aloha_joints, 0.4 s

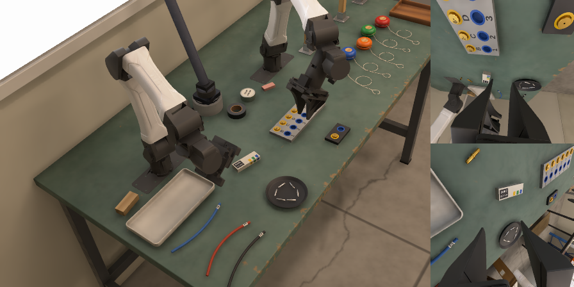R joints -14 -18 133 56 52 -4, 256 -244 92, 27 57 -78, 4 80 60, 60. L joints 34 18 90 59 57 -65, 348 38 102, -15 -56 -82, 97 -22 -2, 31. Camera 903 -955 1081, -49 53 -69, 78 61 -9
[0.585, 0.306, 1.577, 1.038, 0.993, -1.138, 0.41, -0.251, -0.307, 2.320, 0.976, 0.901, -0.067, 0.80]

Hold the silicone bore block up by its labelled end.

[0.585, 0.306, 1.577, 1.038, 0.993, -1.138, 0.41, -0.128, -0.317, 2.305, 0.976, 0.962, -0.220, 0.76]
